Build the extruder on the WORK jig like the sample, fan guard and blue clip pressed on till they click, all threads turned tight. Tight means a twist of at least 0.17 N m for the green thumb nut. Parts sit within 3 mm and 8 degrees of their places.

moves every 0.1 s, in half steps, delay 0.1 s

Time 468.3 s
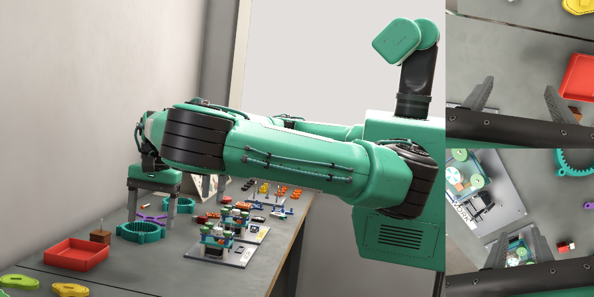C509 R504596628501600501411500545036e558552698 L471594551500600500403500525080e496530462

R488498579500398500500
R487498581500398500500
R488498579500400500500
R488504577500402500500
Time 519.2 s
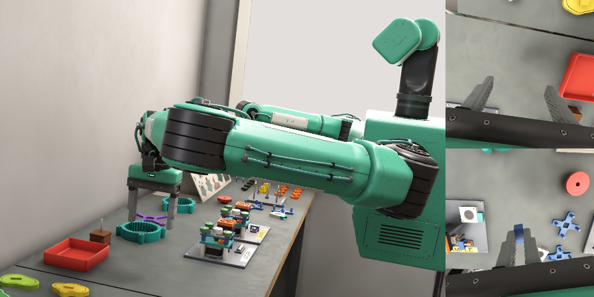C509 R526593696500600501496499600013e615548719 L471594552500600500403500525080e496530462

R502488384499396498500
R503496382498394500500
R503498382498394500500
R503498382500394500500
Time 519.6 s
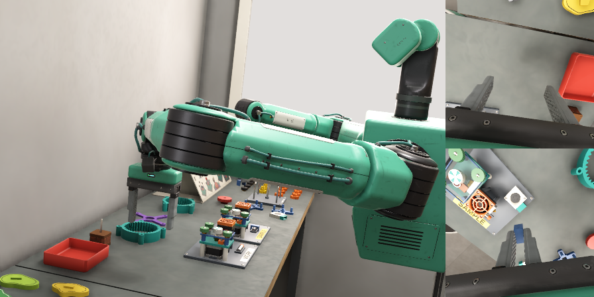C509 R526591671501600500427500568013e605549718 L471594552500600500403500525080e496530462

R503498382500394500500e417504479
R503498382498394500500e415502476
R503498382498396500500e409504468
R503498382498394500500e401510458
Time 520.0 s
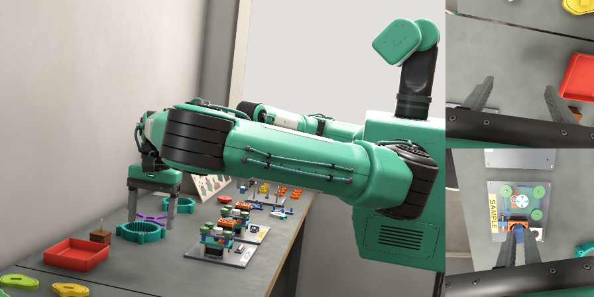C509 R526591646501600500400501496013e589550715 L471594552500600500403500525080e496530462

R503498382500394500500e400508454
R504500384500394500500e397506441
R504502388500396500500
R504516396498404500500
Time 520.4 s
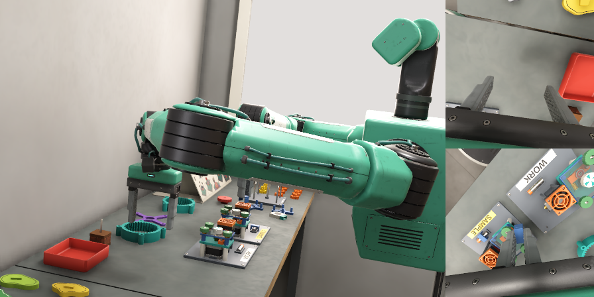C509 R525591621501600501433501426013e567551704 L471594551500600500403500525080e496530462

R502534412498422500500
R503554445500450500500
R501566478500480502500
R501570496498496501500
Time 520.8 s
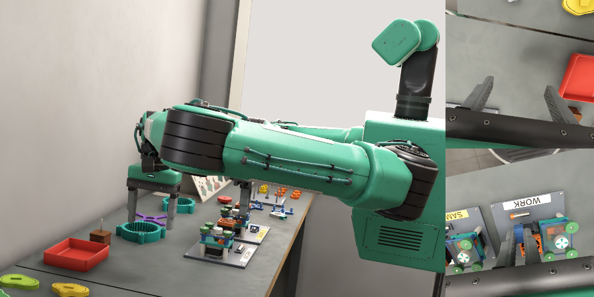C509 R525600606501600501475501403013e552556693 L471594551500600500403500525080e496530462

R501568502
R501554502
R502540500
R502526500
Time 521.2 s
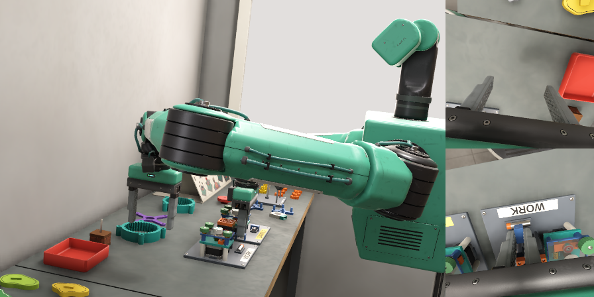C509 R525614606501600500476500403013e554564693 L471594551500600500403500525080e496530462

R502516500
R502508499
R500504498
R500502500
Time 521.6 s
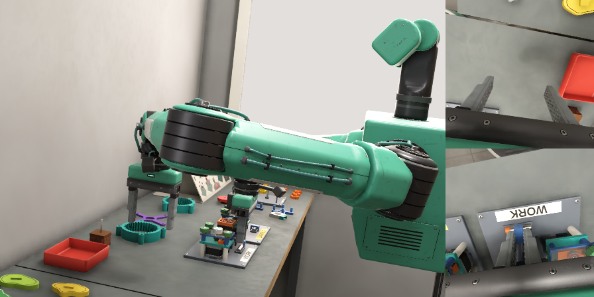C509 R525617606501600500476500403013e555567693 L471594551500600500403500525080e496530462

R502500500
hold
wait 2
R502500499
R504502499
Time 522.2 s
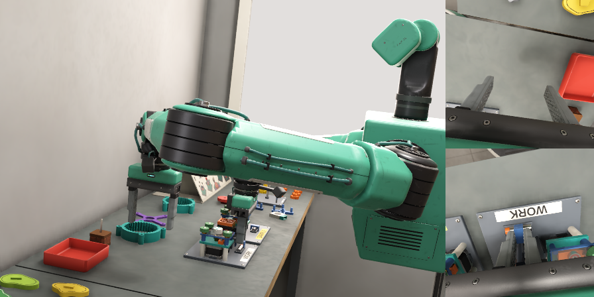C509 R525617606501600500476500403013e555567693 L471594551500600500403500525080e496530462

R504506499
R502508500
R502510500
hold
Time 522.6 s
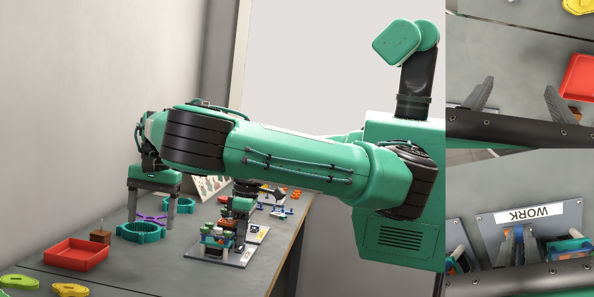C509 R525619606501600500476500403013e555568693 L471594551500600500403500525080e496530462

R502498500
hold
hold
hold
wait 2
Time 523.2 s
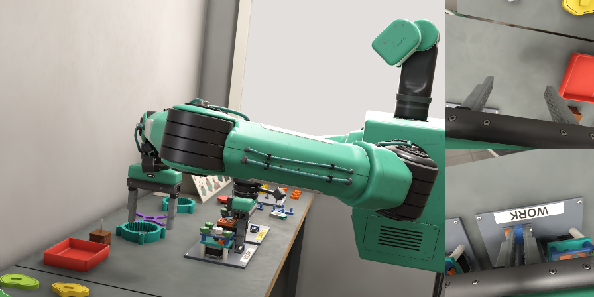C509 R525619606501600500476500403013e555568693 L471594551500600500403500525080e496530462

R502500499
hold
R505500497
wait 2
R506500499
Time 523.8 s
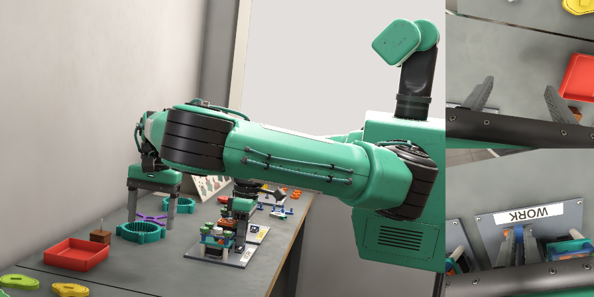C509 R526619606500600500476500403013e555568693 L471594551500600500403500525080e496530462

R506500501
hold
R503500503
hold
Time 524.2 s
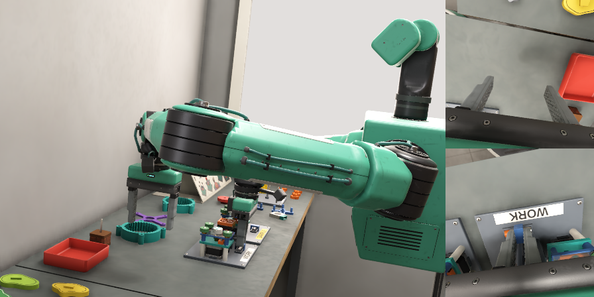C509 R526619606500600500476500403013e555568693 L471594551500600500403500525080e496530462

R502500500
R500498498
hold
R503498497
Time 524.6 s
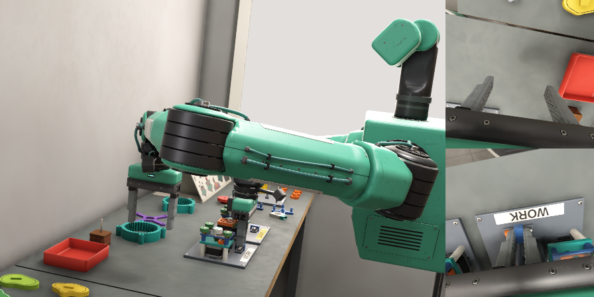C509 R526619606501600500476500403013e555568693 L471594551500600500403500525080e496530462

hold
hold
R504500501
R504502501
hold
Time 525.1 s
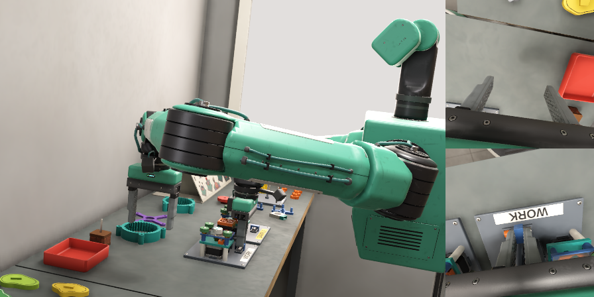C509 R526619606500600500476500403013e555568693 L471594551500600500403500525080e496530462

R502502499
hold
hold
hold
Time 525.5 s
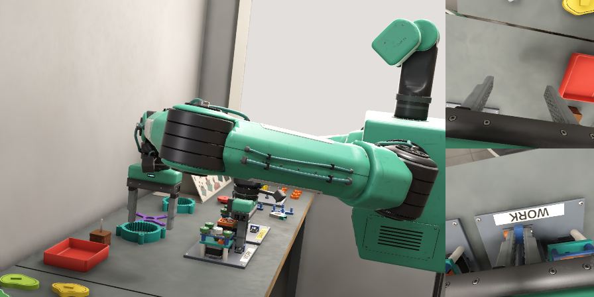C509 R526620606501600500476500403013e555568693 L471594551500600500403500525080e496530462

R502504499
R502508499
R502514499
R502520499
R502524499
R502528499
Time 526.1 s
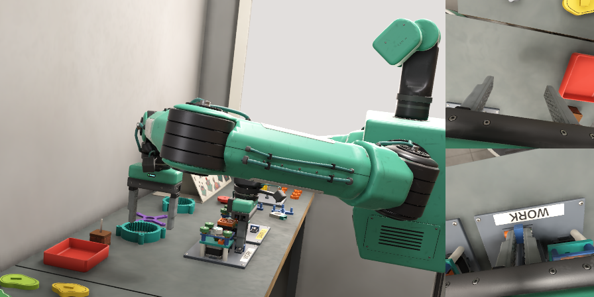C509 R526620606500600500476500403013e555569693 L471594551500600500403500525080e496530462

R502530499
R502530499
hold
R502528499
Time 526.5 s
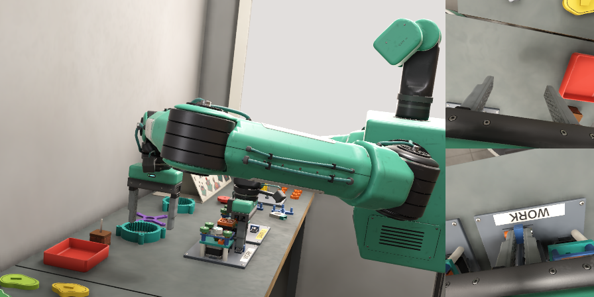C509 R526620606500600500476500403013e555569693 L471594551500600500403500525080e496531462

R504522499
R504512499
R504504499
R504496499
R504494499
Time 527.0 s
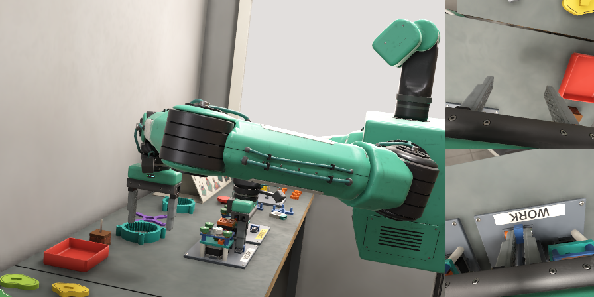C509 R526620606501600500476500403013e555569693 L471594551500600500403500525080e496531462

hold
hold
hold
R502498499
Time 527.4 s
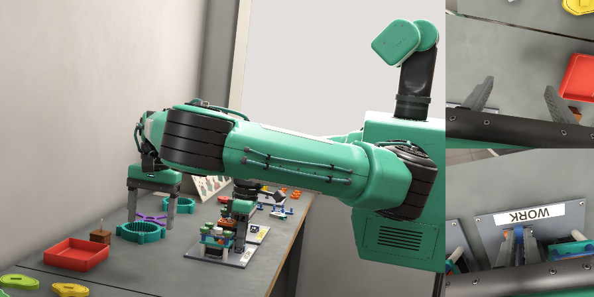C509 R526620606501600500476500403013e555569693 L471594551500600500403500525080e496530462

hold
hold
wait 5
R502498500500500500510
R502498500500500500505
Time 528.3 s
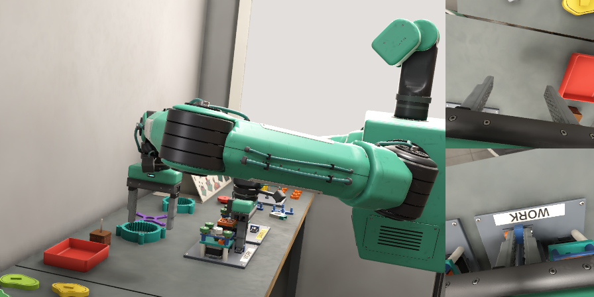C509 R526620606501600500476500403013e555569693 L471594551500600500403500525080e496530462

hold
R502482499
R502456499
R504430499
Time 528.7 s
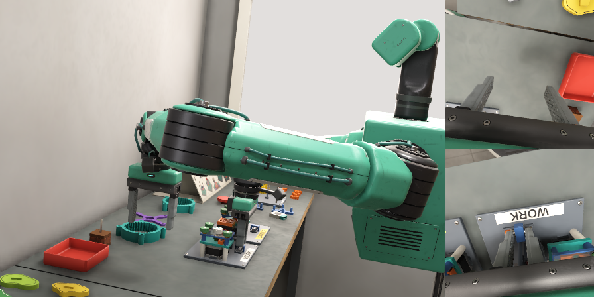C509 R526618606501600500476500403018e555568693 L471594551500600500403500525080e496530462

R504410501500502500540
R510408521500512500540
R518418547500526500540
R529442577500542500529
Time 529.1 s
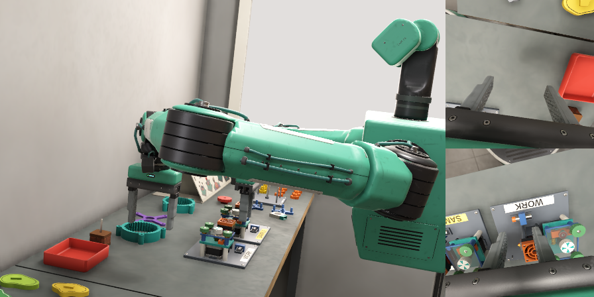C509 R527600608501600500470500405050e554559694 L471594551500600500403500525080e496530462

R537464599500556500500
R542484612500564498500
R543494615500566498500
R543500615500566500500e641482557
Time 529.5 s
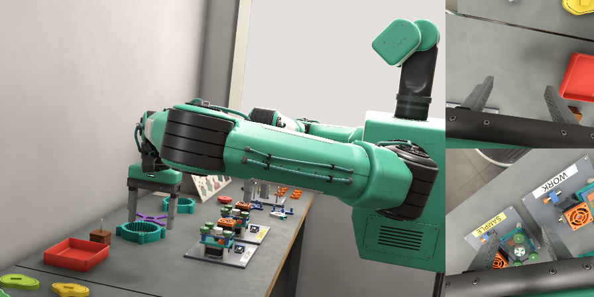C509 R535593630501600500434500425068e574554708 L471594552500600500403500525080e496530462

R543500615502566500500
R543498615502566500500
R543500617500566498500
R541500616500566500500
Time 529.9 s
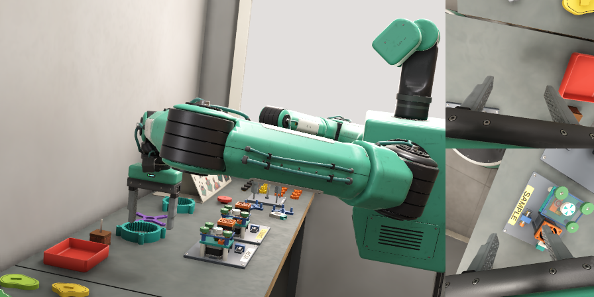C509 R544593655500600500406500466068e605551718 L471594552500600500403500525080e496530462

R541500614502566500500
R541500614502566500500
R540502612500566500500
R539512606500562498500
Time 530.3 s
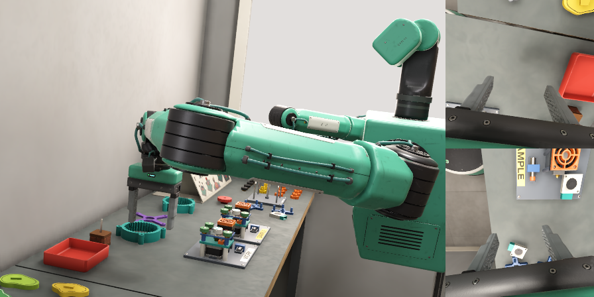C509 R553594680500600500401500515068e634546718 L471594552500600500403500525080e496530462

R537524599502556499500
R530540583502548500500
R524554565502538500500e533498491
R517562543502526500500
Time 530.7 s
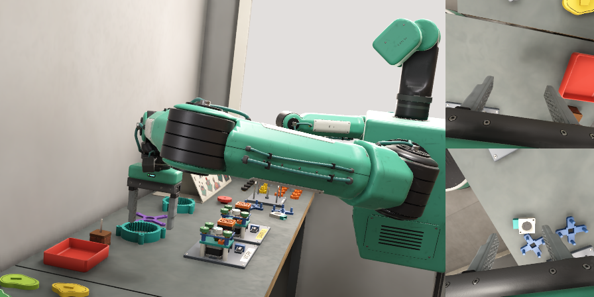C509 R561601700501600500415501552068e651542714 L471594552500600500403500525080e496530462

R507564522502514500500
R504554507500506500500
R502534500
R502516499
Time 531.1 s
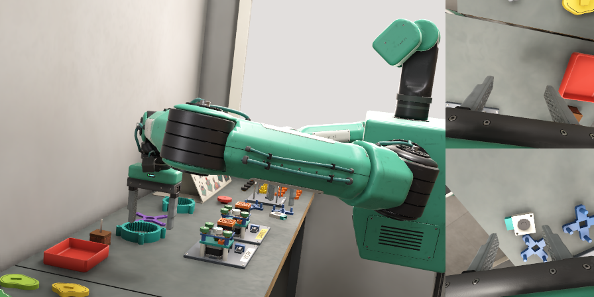C509 R562613705501600500420501560068e653542714 L471594552500600500403500525080e496531462

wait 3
R500498498
hold
R499498498
hold
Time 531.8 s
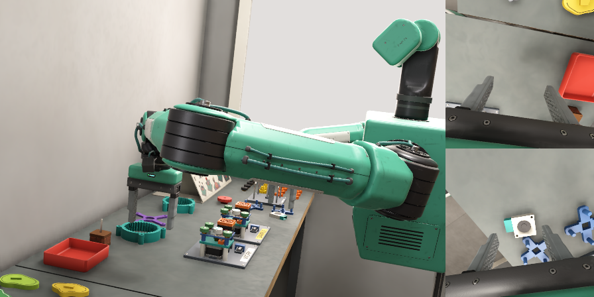C509 R563615705501600500420501560068e653542714 L471594552500600500403500525080e496531462

hold
R500500498
R502518499
R502536499
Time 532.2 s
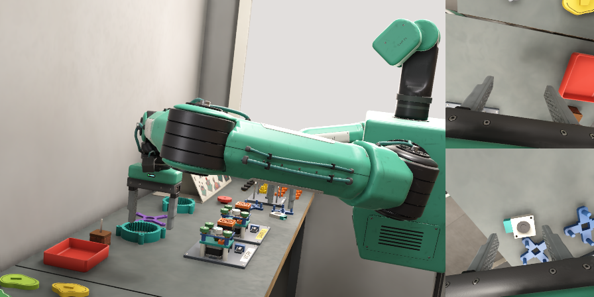C509 R562615705501600500420501560068e652542714 L471594552500600500403500525080e496531462

R500542498
R500540498
R501522496
R503506497
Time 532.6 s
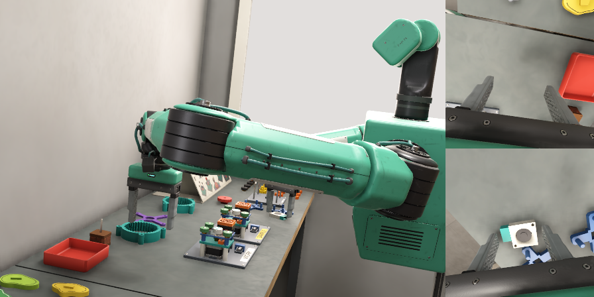C509 R562623705501600500420501560068e650543715 L471594552500600500403500525080e496531462

hold
R502498499500500500481
hold
hold
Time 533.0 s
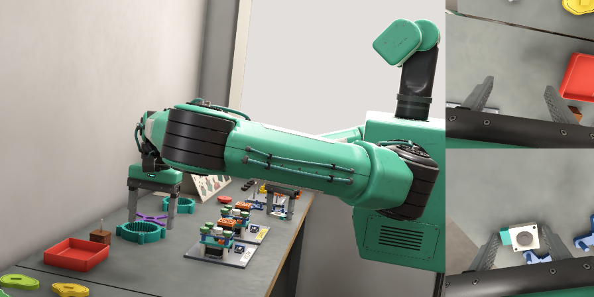C509 R562625705501600500420501560060e650543715 L471594552500600500403500525080e496531462

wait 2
R500496498502500500495
hold
R500498498500500500500
hold
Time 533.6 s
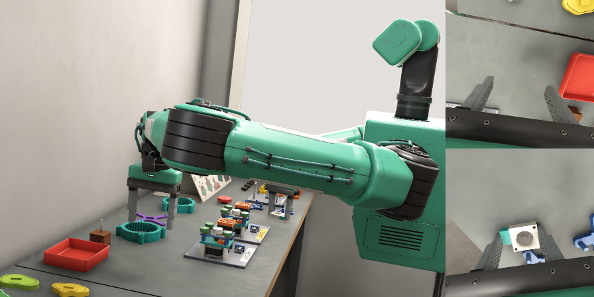C509 R562624705501600501420500560053e650543715 L471594552500600500403500525080e496531462

R502494499
R502472499
R500446498
R501422496
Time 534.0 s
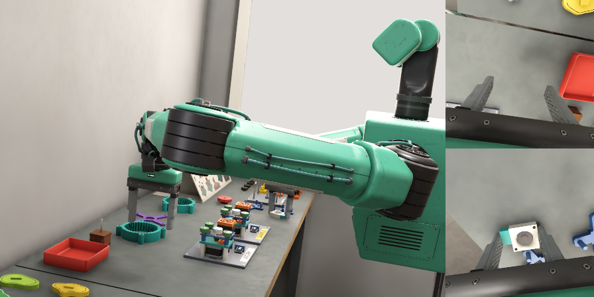C509 R562622705501600500420501560053e651543715 L471594552500600500403500525080e496531462

R498408491500496500500
R487404474500484500500
R475412455500470500500
R461434431500456498500
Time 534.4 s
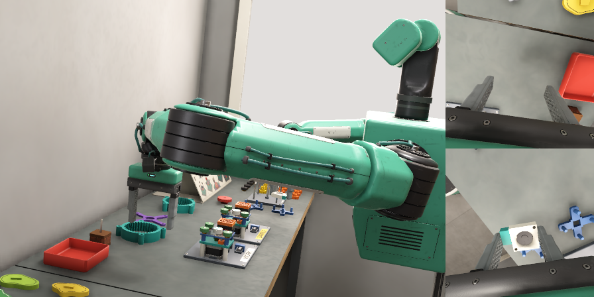C509 R561604703500600500417500556053e652542714 L471594552500600500403500525080e496531462

R448454414500444498500
R441474402500436500500
R438486397500434500500e383522516 Le500500502
R437492393500432500500
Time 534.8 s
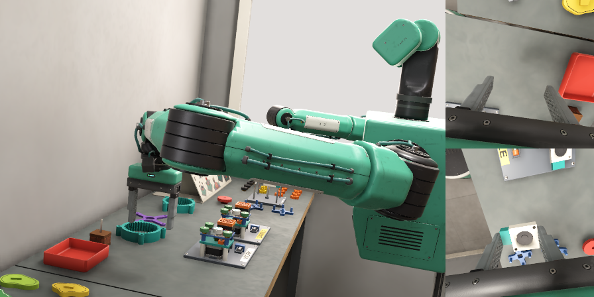C509 R550594686501600501402501521053e636546718 L471594552500600500403500525080e496531462

R435496392500430500500
R437500393500430500500
R437500393500430502500
R437498393500430502500e367512471
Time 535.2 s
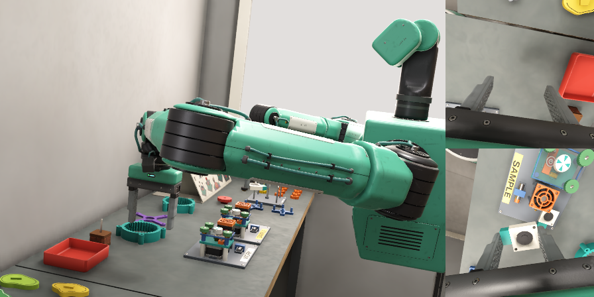C509 R535594664501600501405502469053e607551719 L471594552500600500403500525080e496530462

R436498395500432500500
R436502397500434500500
R439508400498434500500
R446520407498438500500
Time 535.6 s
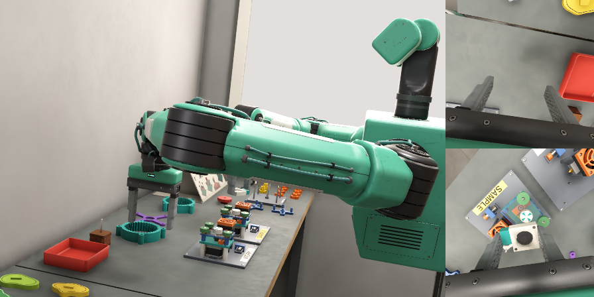C509 R521594642501600501432502426053e579554711 L471594552500600500403500525080e496530462

R452532417500446502500
R460550433500458502500
R472562452500470502500
R486566474500482502500
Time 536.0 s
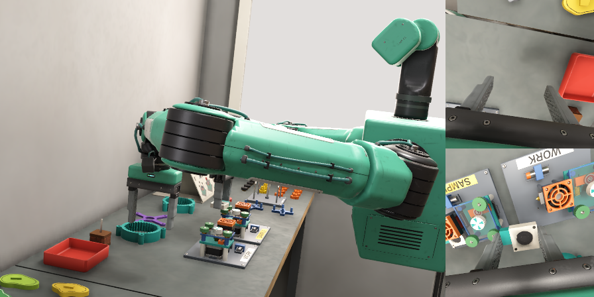C509 R510601624501600501467501406053e560559699 L471594551500600500403500525080e496530462

R494562490e494522490
R499548498500498500500e500516498
R500534500
R502522499
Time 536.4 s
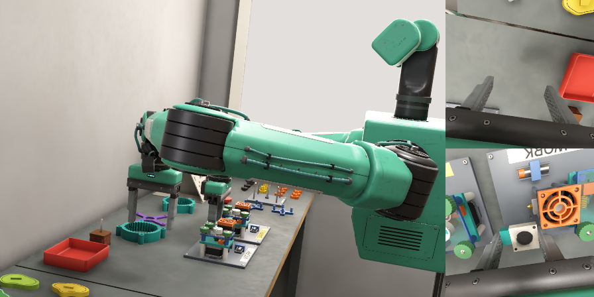C509 R507615621501600501475501403053e558564696 L471594551500600500403500525080e496530462

R502514499
R502508500
R502504500
R502502500
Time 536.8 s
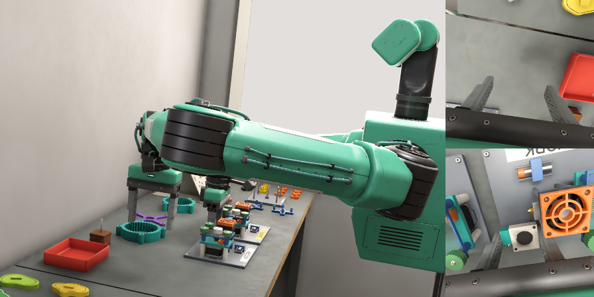C509 R507619620501600501475501403053e558566696 L471594551500600500403500525080e496530462

hold
hold
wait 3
R503496503
hold
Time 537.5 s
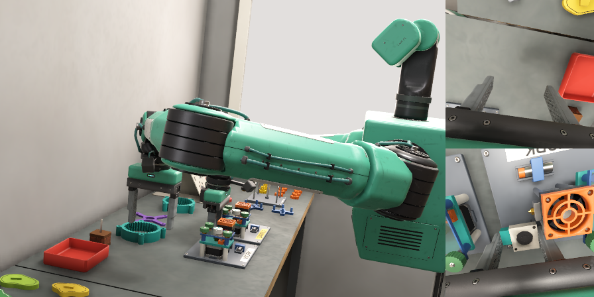C509 R507619621501600501475501403053e558566696 L471594551500600500403500525080e496530462

R502498500
hold
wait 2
R502500499
R502502499
